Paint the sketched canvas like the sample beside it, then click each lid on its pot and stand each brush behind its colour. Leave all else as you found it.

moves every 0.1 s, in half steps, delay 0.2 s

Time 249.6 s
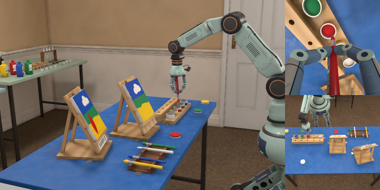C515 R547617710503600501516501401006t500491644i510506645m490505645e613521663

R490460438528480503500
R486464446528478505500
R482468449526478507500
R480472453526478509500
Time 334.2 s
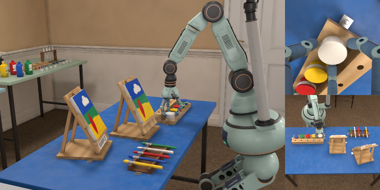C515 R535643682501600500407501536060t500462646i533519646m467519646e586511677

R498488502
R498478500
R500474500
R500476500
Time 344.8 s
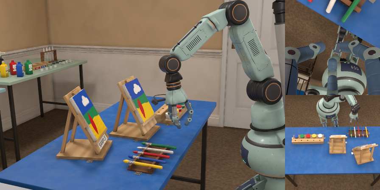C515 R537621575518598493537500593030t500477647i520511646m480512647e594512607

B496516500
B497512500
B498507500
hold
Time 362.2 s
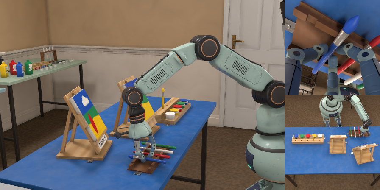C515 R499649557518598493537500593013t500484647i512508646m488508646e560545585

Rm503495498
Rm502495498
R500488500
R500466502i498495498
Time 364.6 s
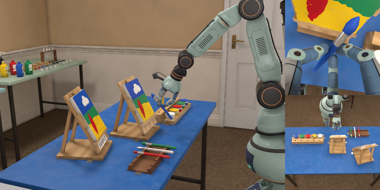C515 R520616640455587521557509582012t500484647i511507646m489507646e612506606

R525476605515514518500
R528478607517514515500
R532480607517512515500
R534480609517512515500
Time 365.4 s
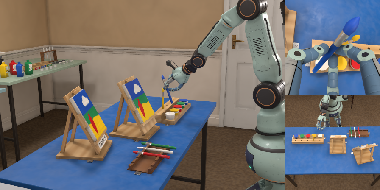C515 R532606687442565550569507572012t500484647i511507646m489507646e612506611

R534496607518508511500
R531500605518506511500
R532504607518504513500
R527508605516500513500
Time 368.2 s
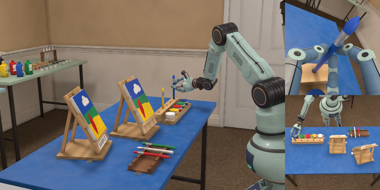C515 R547623757427523565567501575012t500484647i511507646m489507646e600538666

hold
hold
R500512500
R500526500
R500532500
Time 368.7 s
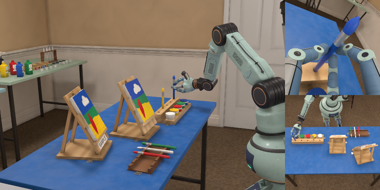C515 R547624756427523565567500575012t500484647i511507646m489507646e600539667

R500528500t500506498i499496499m500496499
R500518500t500502499i500499500m500499500
Rt500499500i501501500m499501500
Rt500497500i503502500m497502500
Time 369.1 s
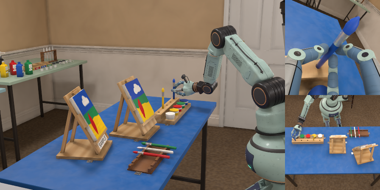C515 R547630756427523565567500575012t500484647i511507646m489507646e599542669

Rt500495500i505502500m495502500
hold
Rt500498499m496501500
Rt500500499i502501500
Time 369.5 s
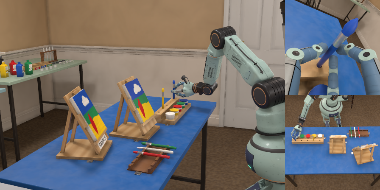C515 R547630756427523565567500575018t500481647i513509646m487509646e599543669

Ri502500500
Rt500501500m499500500
hold
hold
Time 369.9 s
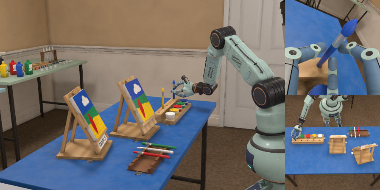C515 R547630756427523565567500575024t500479646i517510646m483510646e599543669

R516490485t500498500i502502500m497501500
R531482469498500500500
R528484451494502496500
R518492435488504490500
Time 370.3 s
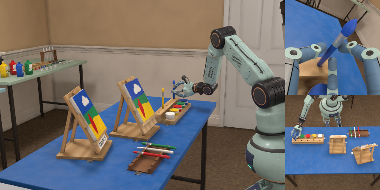C515 R549629754427523565567501575026t500479647i518511646m482510646e601540668

R501498416481504485500
R489502400477502483500
R480506393477502481500
R476506393479500481500
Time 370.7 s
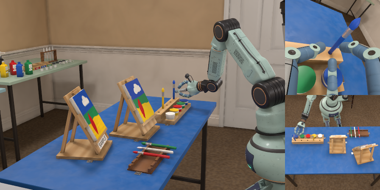C515 R552628741431533564569503573029t500477647i519512646m480511646e601531659

R472504393479498481500
R473504397481496481500
R469504397483494483500
R467502397483492485500
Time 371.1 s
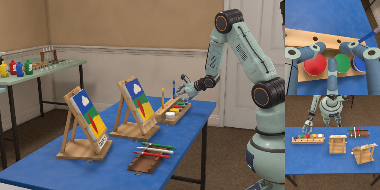C515 R548629718437552558569504572029t500477647i519512646m480511646e599521642

R465502399485490484500
R463504397485488482500
R461504397485488484500
R461504397485488484500
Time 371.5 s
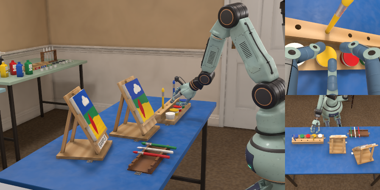C515 R541630695441565548566504575029t500477647i519512646m480511646e599514628

R461506399487488484500
R461508399487488484500
R461508397487486482500
R461508399487486482500
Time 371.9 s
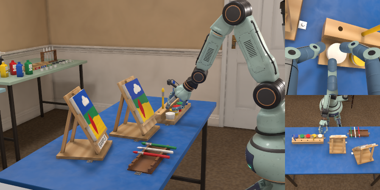C515 R531632670447577535559504580029t500477647i519512646m480511646e601511616

R461510397485488482500
R463514395487488480500
R462514393487488478500
R464514393487490478500
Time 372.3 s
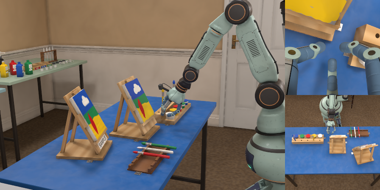C515 R524634648456587522552505585029t500477647i519512646m480511646e599511611

R466514391487492476500
R468512393487492474500
R468512393487492472500
R469510395489492472500
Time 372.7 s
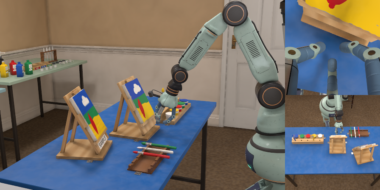C515 R517637625470595512547503588029t500477647i519512646m480511646e592514608

R469506395489494474500
R470504393489494474500
R470502393489494472500
R471500395489494472500
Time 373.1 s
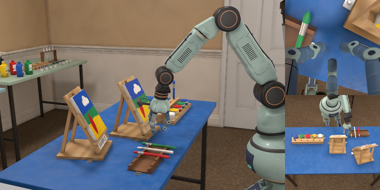C515 R511638605487599505543501590029t500477647i519512646m480511646e584518604

R471496397489496474500
R473494399489496478500
R477494413491496482500
R482494433494496486500
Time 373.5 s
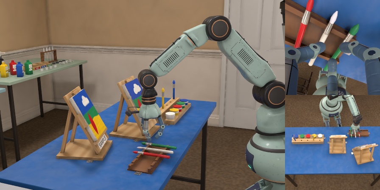C515 R506638581507600497540500592029t500477647i519512646m480511646e573528596

R491496464
R498500490498500498500
R500500500
hold
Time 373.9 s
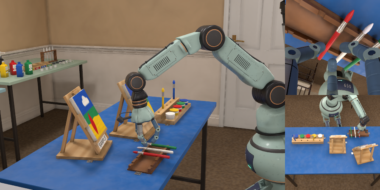C515 R502637567518598494537499593029t500477647i519512646m480511646e566536590

hold
hold
R504522504
R508544508
R508546508
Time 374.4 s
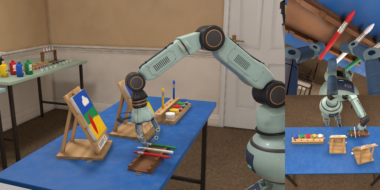C515 R502637566518598493537500593029t500477647i519512646m480511646e566536590

R506538506
R504532502
R502528500
R500516500
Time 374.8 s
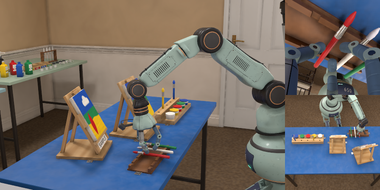C515 R504645568518598493537500593029t500477647i519512646m480511646e564538591

Ri501500501
hold
Rt500505500i499498501m504498500
Ri498497501
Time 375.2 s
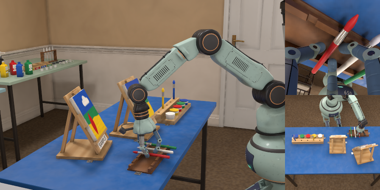C515 R504649568517598493537500593028t500477647i517511645m480511646e563539590

Rt500505500i498497501
Rt500505500i497497500m504498500
Rt500505500i496497500m504498500
Rt500500499i500499500
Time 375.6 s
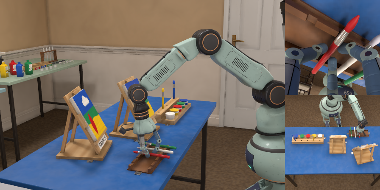C515 R504649568517598493537500593020t500482647i515509646m483509646e563539590

Rt500502499i498498499m501499499
Rt500506497i494496496m504497497
hold
Ri495496497
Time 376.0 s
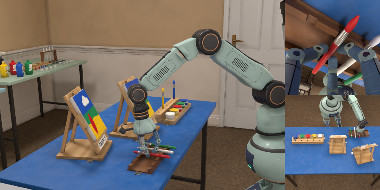C515 R504649568518598493537500593017t500483647i514508647m486508646e563540590

Ri498496499m502497499
hold
Ri499495499
R500496500
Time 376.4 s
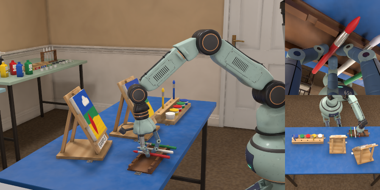C515 R504649568518598493537500593013t500484647i511508645m488508645e563540590

R500476502
R502456506
R513450524500502504500m500497499
R526458545502504508500
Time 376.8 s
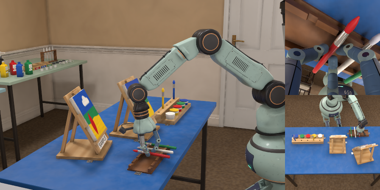C515 R504647568518598493537500593013t500484647i511508646m488508645e564539590

R536464571502506512500
R543470589505508516500
R543472599505510522500
R539472599507510526500m499496500
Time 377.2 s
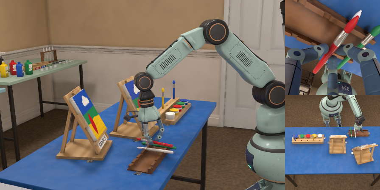C515 R509638577512599494540501592013t500484647i511508646m488508645e572528595

R535472601509512528500
R531470601509512530500
R527468601509510532500
R523468599511512532500
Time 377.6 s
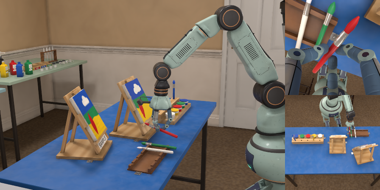C515 R517632599493600498547505588013t500484647i511508646m487507645e589515603

R521466599515512532500t500507497i500495499
R519466601517512531500
R519464601517512531500
R519464599519514531500
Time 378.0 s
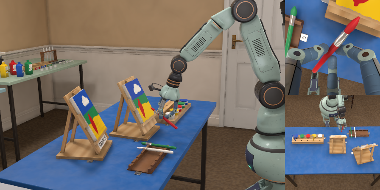C515 R521625621469595507552511585013t500484647i511507646m487507645e605508606

R521466599521514529500
R523466601521512527500
R525466603521512525500
R527468605521514523500
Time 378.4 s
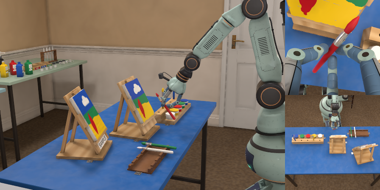C515 R525617643450583523558512581013t500484647i511507646m487507645e615505605

R532472609523514521500
R532476607525512521500
R532482607525512519500
R530488607525512519500
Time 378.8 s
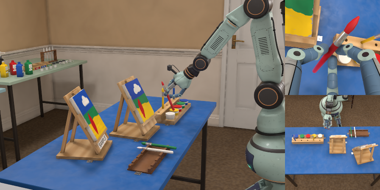C515 R531610665439569540563511577013t500484647i511507646m487507645e618504605

R526494609525510517500
R520502609527508517500
R508510610527506517500
R498518610525504519500
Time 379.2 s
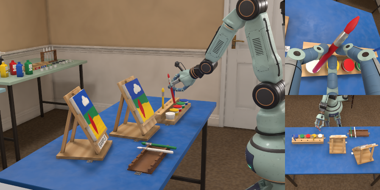C515 R537607688434551555567507574013t500484647i511507646m487507645e612506611

R486520607525500519500
R479522599525496519500
R480530571521496515500
R485534539512498510500
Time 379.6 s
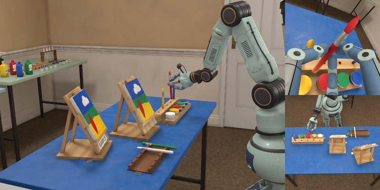C515 R537609714429528565568502574013t500484647i511507646m487507645e598518636

R492522514
hold
hold
R498502500
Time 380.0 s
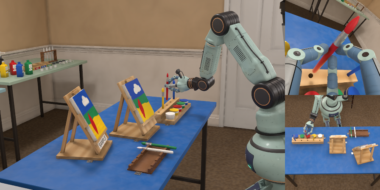C515 R535614722427519565566500575013t500484647i511507646m487507645e594524644

hold
R500510500498500498500
R500520498496500496500
R500524498
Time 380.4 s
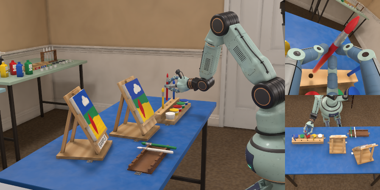C515 R534614722427519565566500575013t500484647i511507646m487507645e594524644

R500522498496500498500
R498520502
R496520506
R494520510
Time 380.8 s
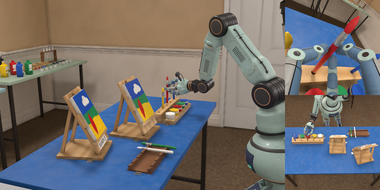C515 R534618721427522565567501575013t500484647i511507646m487507645e593526646

R494518508
R498514502
R502510498
hold
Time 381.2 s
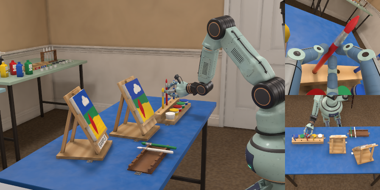C515 R533623723427523565567501575013t500484647i511507646m487507645e591529649

hold
hold
R500514500
R500526500
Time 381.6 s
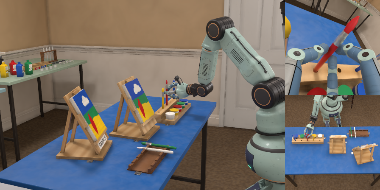C515 R534624723427523565566501575013t500484647i511507646m487507645e590530650

R500530500
R500528500t500505498i500497499m500498500
R500518500t500502499i500499500m500499500
Rt500499500i501501500m499501500
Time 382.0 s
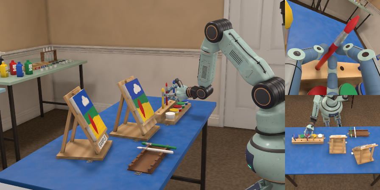C515 R534628723427523565566501575013t500484647i511507646m487507645e588533652

Rt500497500i503501500m497501500
Rt500497500i504502500m496502500
Ri503501500
Ri503501500
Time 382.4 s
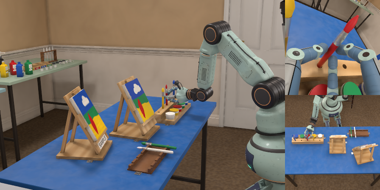C515 R534631723427523565566501575017t500481647i513508646m486508645e588535653

Rm499501501
Ri502501501m499501501
Ri502501501
Rm499500501
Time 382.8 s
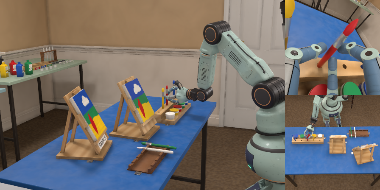C515 R534631723427523565566501575022t500480647i516509646m484510645e588535653

hold
Rm499500500
hold
hold
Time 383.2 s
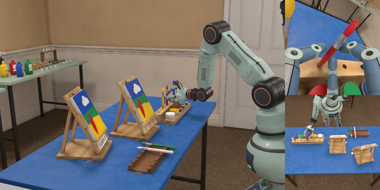C515 R534631723427523565566501575025t500480647i517510647m482510647e588535653

hold
hold
R516492485t500497500i502501500m498501500
R531484471500500498500
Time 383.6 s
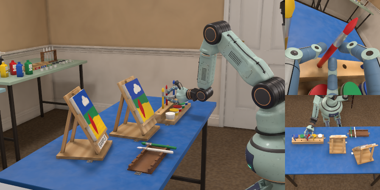C515 R534631723427523565566501575025t500480647i517510647m482510646e588535653

R533482463496502494500i502501500
R525486459490504490500
R512492448481504485500
R502498436475502479500
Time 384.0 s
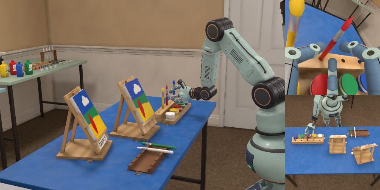C515 R539628718428525565567501574029t500477647i519511647m481511646e590530650

R495500418471500475500
R491502406471498473500
R485504400473496475500
R481504397475492479500
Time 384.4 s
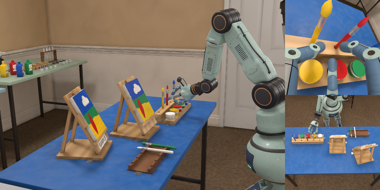C515 R540628703434545560568503573030t500477647i520512647m480511646e595519635

R479504395477490479500
R477506395479488479500
R477506397479488481500
R475506397479486481500
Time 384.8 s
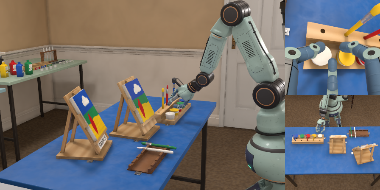C515 R536629681441566547566505575030t500477647i520512647m480511646e600512620

R475506397481486481500
R477508397483484481500
R476508393483484481500
R476508393483484479500
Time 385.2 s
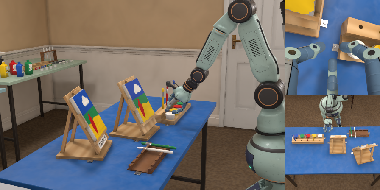C515 R532631658448579532559507580030t500477647i520512647m480511646e604509612

R476510389483484477500
R476510389485484476500
R478508389485484474500
R478508391485484472500
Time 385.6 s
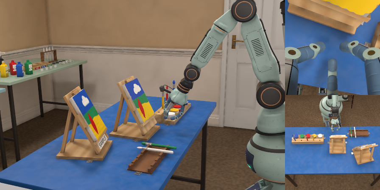C515 R528633635459590516551508586030t500477647i520512647m480511646e604508608

R474508393487486470500
R471508395489488468500
R465508395489490464500
R459508399489490464500
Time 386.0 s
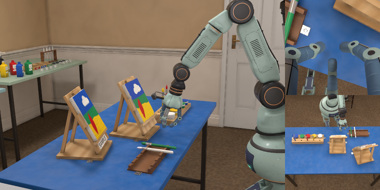C515 R524635611477597503543507590030t500477647i520512647m480511646e598511606

R447508406491492466500
R439506414493496468500
R442506432495498474500
R450506452495500482500
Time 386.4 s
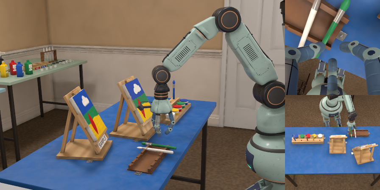C515 R516636589503600496538503593030t500477647i520512647m480511646e582520600

R471504475498500490500
hold
R500500500
hold
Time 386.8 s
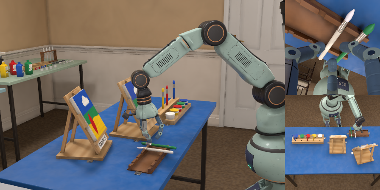C515 R506637578518598493537499593030t500477647i520512647m480511646e569532595

R500504500
R504522504
R508540508500498500500
R508544508
